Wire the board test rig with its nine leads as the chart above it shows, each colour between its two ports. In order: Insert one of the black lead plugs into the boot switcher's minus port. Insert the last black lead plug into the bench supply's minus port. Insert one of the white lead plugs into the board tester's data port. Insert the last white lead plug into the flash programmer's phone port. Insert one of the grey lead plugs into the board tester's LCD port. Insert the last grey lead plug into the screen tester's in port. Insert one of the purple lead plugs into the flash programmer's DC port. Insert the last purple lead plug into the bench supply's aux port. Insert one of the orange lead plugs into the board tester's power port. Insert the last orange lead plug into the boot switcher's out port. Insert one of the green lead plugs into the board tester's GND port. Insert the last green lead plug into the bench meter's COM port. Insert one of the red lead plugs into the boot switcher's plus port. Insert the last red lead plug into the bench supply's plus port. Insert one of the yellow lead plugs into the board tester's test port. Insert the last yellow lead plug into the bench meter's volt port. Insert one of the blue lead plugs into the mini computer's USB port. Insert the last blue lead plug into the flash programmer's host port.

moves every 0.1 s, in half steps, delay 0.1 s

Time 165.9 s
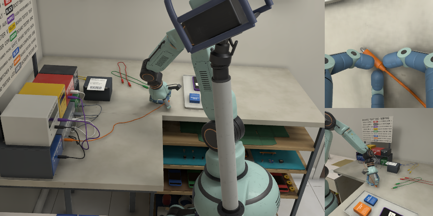C530 R518702611532584543449554433013t500485633i514505633m487506633e537589536

Rt500499500i495499500m505499500
Ri495499500m505499500
R504512503i495500500m501502500
Rt500502499i497501498m503501498
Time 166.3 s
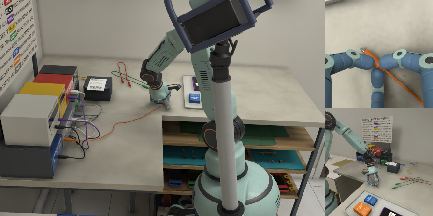C530 R518703611532584543449554433010t500484632i511503633m489504633e537589536

Rt500504498i495500496m506499496
Ri495500497m506499497
Rt500503499
Rt500501500
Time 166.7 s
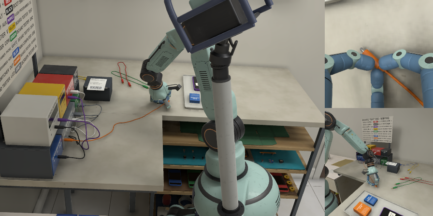C530 R518703611532584543449554433008t500486631i510503632m489503632e537589536

hold
hold
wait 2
R502510504
R502504504
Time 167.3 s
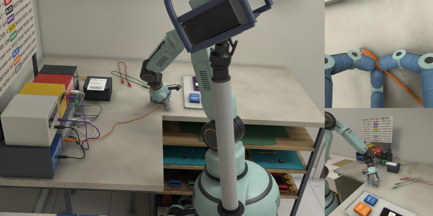C530 R518703611532584543449554433008t500486631i510503632m489503632e537589536

R504498503i495501498m507500497
R502488504
R501478502t500502500i495499497m506499497
R500468500t500502499i494498496
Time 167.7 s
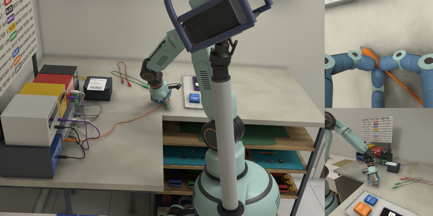C530 R518700611532584543449554433006t500487631i509504632m491504632e538588535

R500464500t500503499m506498496
R500464500i493498495m507497495
R500466500t500502499i492497495m508497495
R500480500t500502499i491497494m509497494
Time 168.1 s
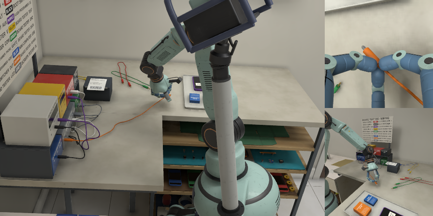C530 R518692611532584543449554433004t500489630i509504632m491503632e542586531

R500494500t500504498i490496493m510496493
Rt500505498i489496493m511496493
R500500500i488495492m511495492
Rt500504499i488495492m512495492
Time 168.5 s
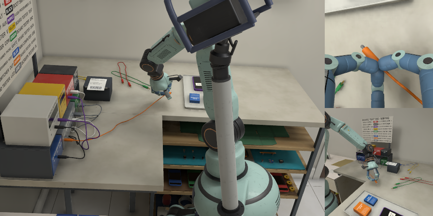C530 R518691611532584543449554433002t500491629i509503632m492502632e542586530

Rt500505498i487495491m513495491
R498486496503498501500i486495490m514495490
R496466493505494502500
R483466470505480502500t500505497i486494489m514494489
